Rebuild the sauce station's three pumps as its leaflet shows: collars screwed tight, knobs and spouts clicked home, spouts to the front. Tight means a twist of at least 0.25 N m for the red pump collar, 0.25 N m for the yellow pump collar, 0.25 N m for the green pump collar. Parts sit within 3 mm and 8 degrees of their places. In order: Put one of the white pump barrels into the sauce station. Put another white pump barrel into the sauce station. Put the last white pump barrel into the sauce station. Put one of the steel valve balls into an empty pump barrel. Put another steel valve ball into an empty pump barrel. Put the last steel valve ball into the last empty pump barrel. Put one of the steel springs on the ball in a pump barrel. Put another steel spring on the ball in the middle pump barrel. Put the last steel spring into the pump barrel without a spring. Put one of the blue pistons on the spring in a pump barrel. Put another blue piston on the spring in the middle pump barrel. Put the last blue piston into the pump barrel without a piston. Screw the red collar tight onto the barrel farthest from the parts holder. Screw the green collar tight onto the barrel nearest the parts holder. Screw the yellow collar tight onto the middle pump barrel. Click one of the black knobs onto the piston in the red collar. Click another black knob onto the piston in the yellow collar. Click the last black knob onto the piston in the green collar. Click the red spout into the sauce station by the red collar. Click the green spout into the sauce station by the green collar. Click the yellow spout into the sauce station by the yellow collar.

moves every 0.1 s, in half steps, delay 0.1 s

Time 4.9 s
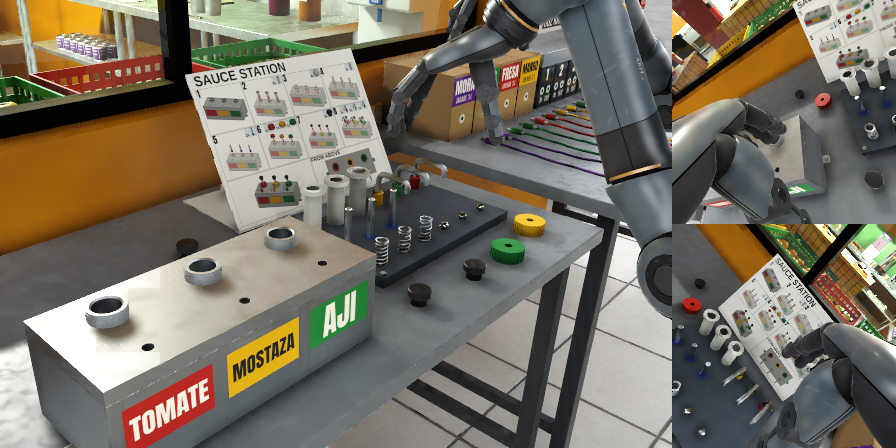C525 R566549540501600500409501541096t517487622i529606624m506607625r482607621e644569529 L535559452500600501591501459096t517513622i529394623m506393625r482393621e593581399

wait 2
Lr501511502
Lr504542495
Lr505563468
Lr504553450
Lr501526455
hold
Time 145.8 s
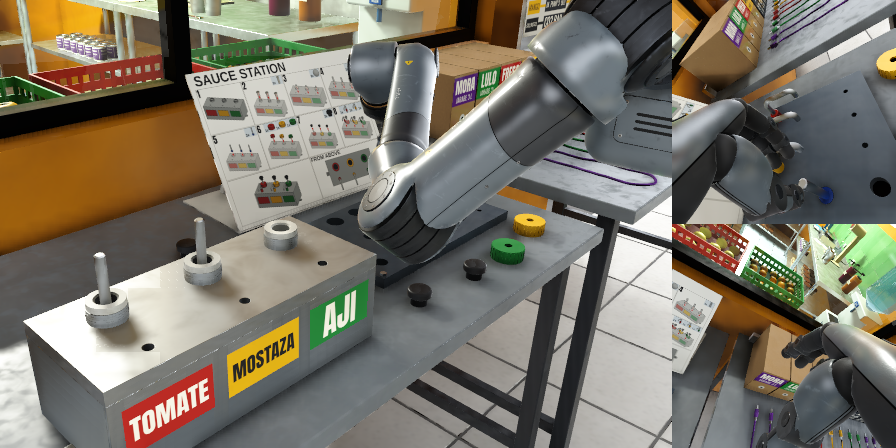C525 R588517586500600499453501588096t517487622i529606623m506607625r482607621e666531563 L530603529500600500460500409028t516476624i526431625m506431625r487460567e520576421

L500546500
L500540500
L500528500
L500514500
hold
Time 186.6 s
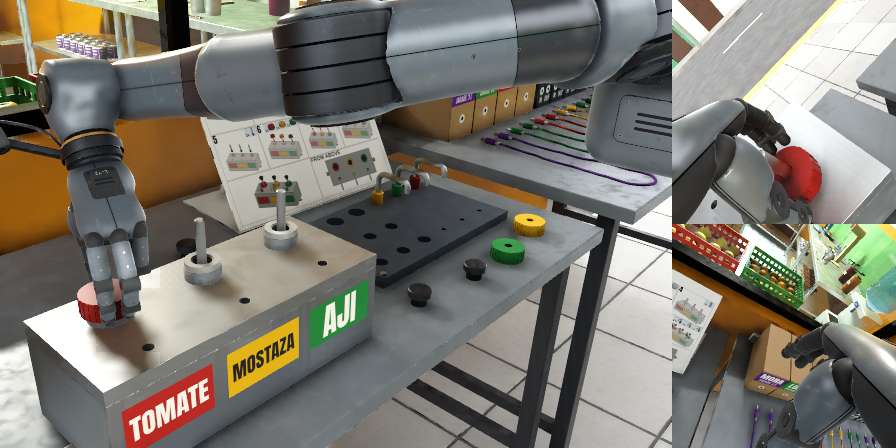C525 R588517586500600499453501588096t517487622i529606623m506607625r482607621e666531563 L438595408500600498448501585066t517495624i527412625m506412624r487459566e498527384

Lt500496500m500505500
L500500500t500496500i500503500m500505500
Lt500496500i500503500m500505500
Lt500496500i500503500m500505500
Lt500496500i500504500m500505500
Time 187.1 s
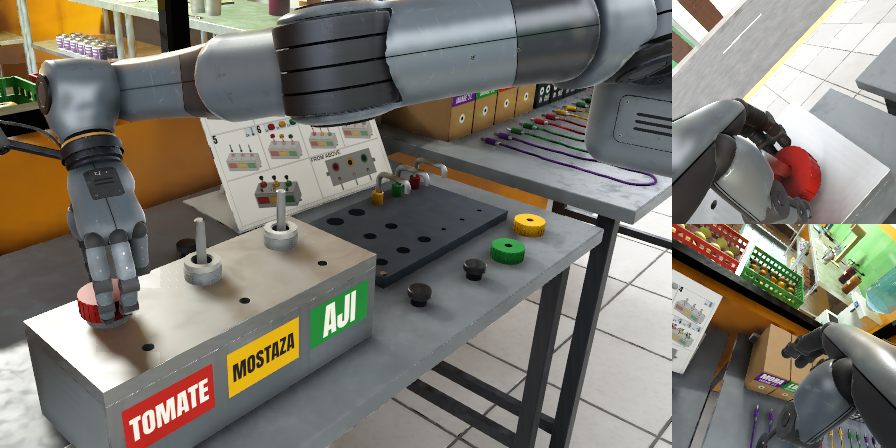C525 R588517586500600500453501588096t517487622i529606623m506607625r482607621e666531563 L438595408500600498448501585056t517490624i527416625m506419625r487459566e498527384

Lt500501500i500504500m500505500
Li500504500m500499500
Li500505500m500499500
Li500505500
Lt500498500i500501500m500502500
Lt500492499i500503499m500505499r500500499
Lt501486499i500506499m500507498r500500497
L500500500500506500500t501483498i499508499m500508498
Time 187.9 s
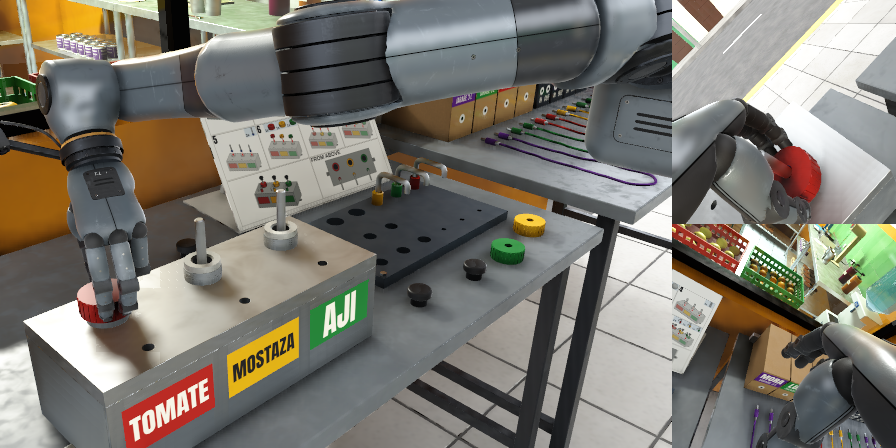C525 R588517586500600499453501588096t517487622i529606623m506607625r482607621e666531563 L438595408500600498448501585051t517489624i526421625m506422625r487459566e498527384

L500500500500524500500t501485499r500500497
L500500500500548500500t501484498i499510498m500509498r500500497
L499500499500576500500
L499500499500598500500r500500497
L500498500500606500500
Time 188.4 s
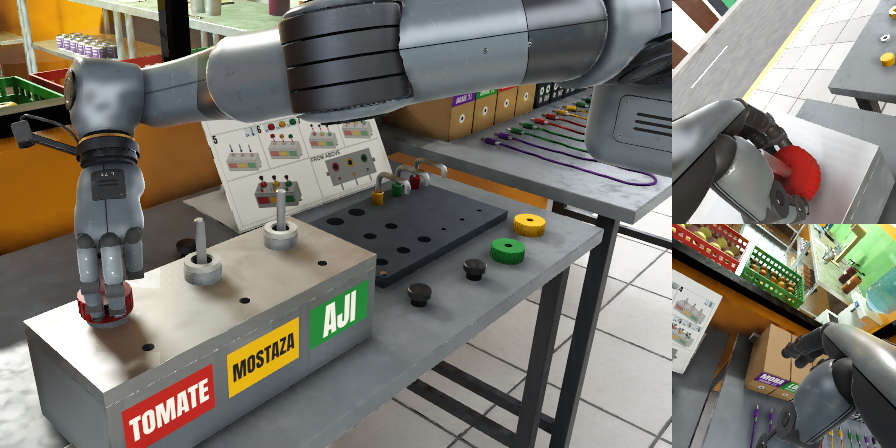C525 R588517586501600499453501588096t517487622i529606623m506607625r482607621e666531563 L438595408499600498480501598049t516487623i526422624m506423624r487459561e501524379

L500498500500608500500i499509499r500499497
L500498500500608500500
L500498500499606501500
L500498500501608501500r500499498
L500498500501608501500
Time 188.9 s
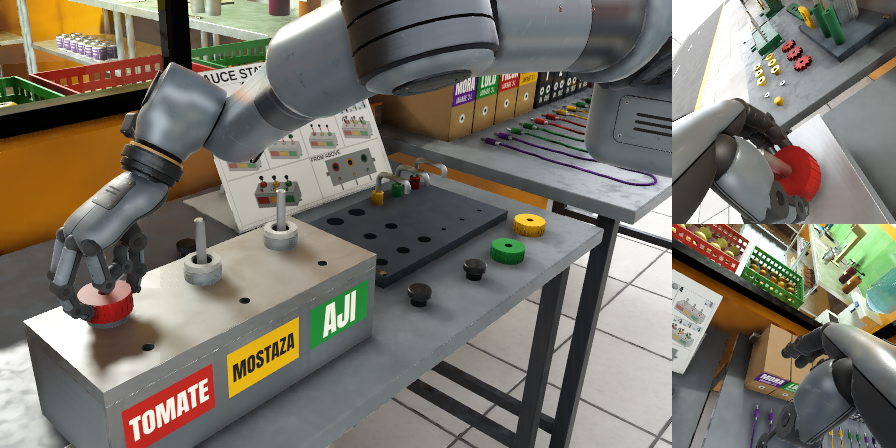C525 R588517586501600499453501588096t517487622i529606623m506607625r482607621e665531563 L438596408499600499573502569049t516487623i526422624m506423624r487458558e512513362

L500498500500606500500
L501498501500600500500
L503498500503582500500
L503498500503562500500
L503498500501552499500
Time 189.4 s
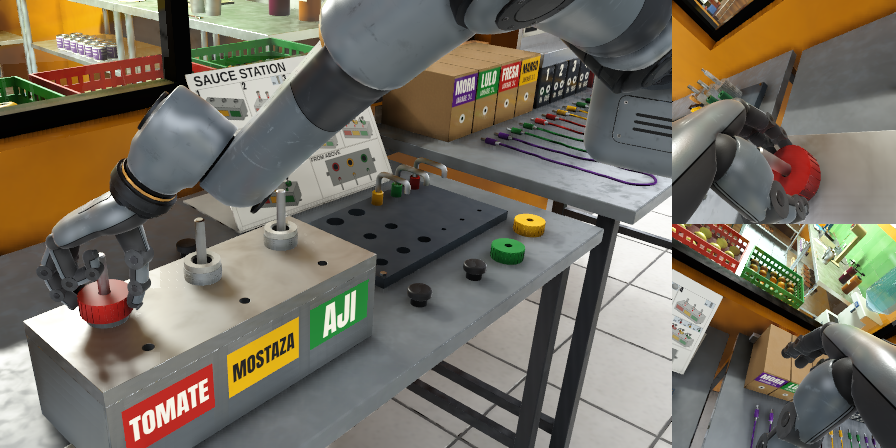C525 R587517586501600500453501588096t517487622i529606623m506607625r482607621e666531563 L438596408499600500598501482049t516486623i526421625m506422625r486458556e523501355

L501498499501548499500
L501498499501544499500
R503500500 L503498497500540500500
L501500496500536500500
L503500497500536497500
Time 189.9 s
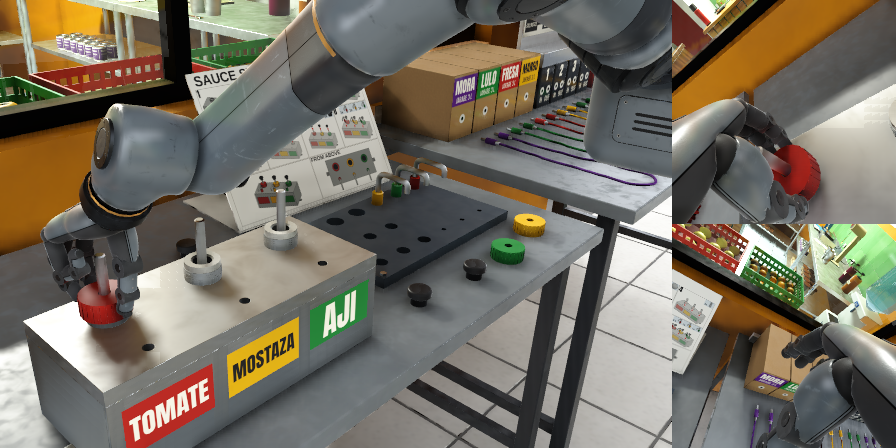C525 R587517586501600499453501588096t517487622i529606623m506607625r482607621e666531563 L437596408499600501581502441049t516486623i527421625m506422625r486458556e523500355

R501498499 L503500497500538497500
L503500497500542497500
L504500499500554497500
L504498499501566496500
L503498500501574496500e462536527
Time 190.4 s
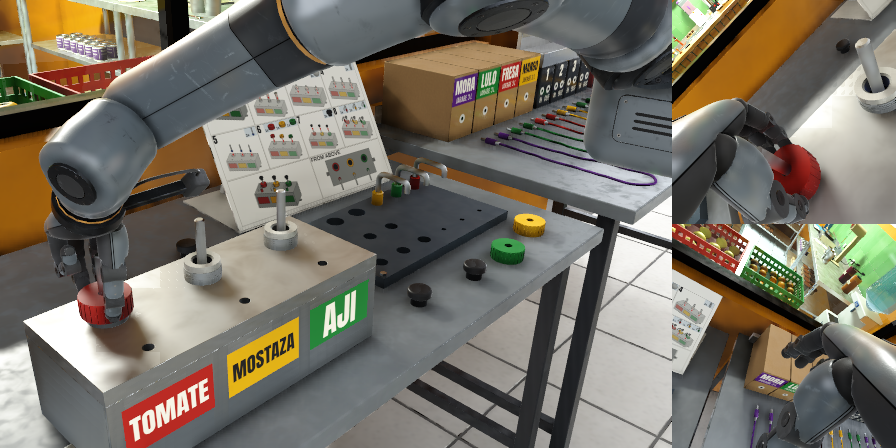C525 R587517586501600499453501588096t517487622i529606623m506607625r482607621e666530563 L437596408499600500551501414048t517486623i527420625m506422625r486458556e519504357

L503498500501588496500
L504498499500602497500
L503500497500608497500
L503500497500602497500
L503500497500580497500t503486499i499512499m500511498e454540578
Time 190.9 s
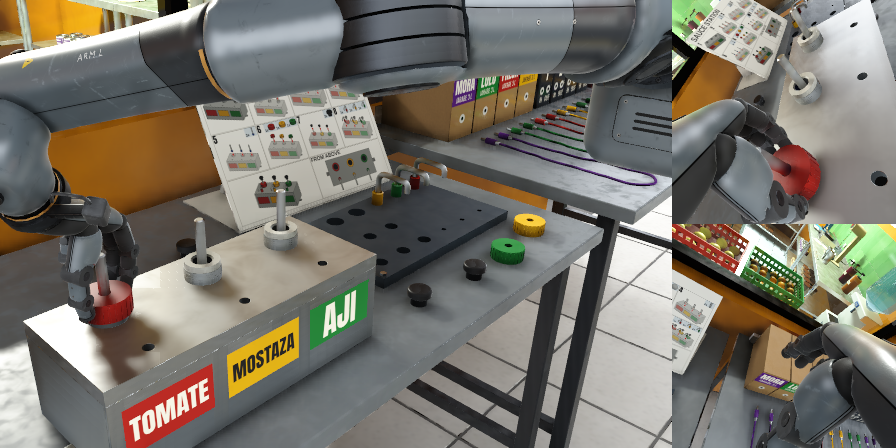C525 R587517586501600499453501588096t517487622i529606623m506607625r482607621e666530563 L437596408500600501468501405048t516486623i527420625m506422625r486458556e506518369

L503500497500554497500
L504498496497528497500
hold
L503500494
hold
